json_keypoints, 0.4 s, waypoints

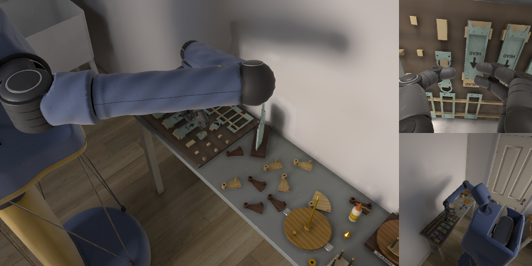R 618 -110 850, 1 0 -100, -12 99 0, 36, tips 0 -30 159, 15 29 160, -15 28 160. Base. Camera 57 -1063 2033, 34 56 -75, 82 -57 -5
{"arm": {"points": [617.3, -109.5, 969.7, 621.6, -137.6, 849.8, 615.1, -82.3, 849.5], "thumb": [0.0, -29.8, 158.5], "index": [15.2, 28.5, 160.3], "middle": [-15.2, 28.4, 160.1]}, "base": [0.0, 0.0, 0.000]}

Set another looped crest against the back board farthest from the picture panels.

{"arm": {"points": [606.9, -159.6, 957.7, 610.6, -188.2, 838.0, 604.4, -133.4, 837.4], "thumb": [0.0, -28.9, 158.5], "index": [15.2, 27.1, 160.1], "middle": [-15.2, 27.9, 160.0]}}
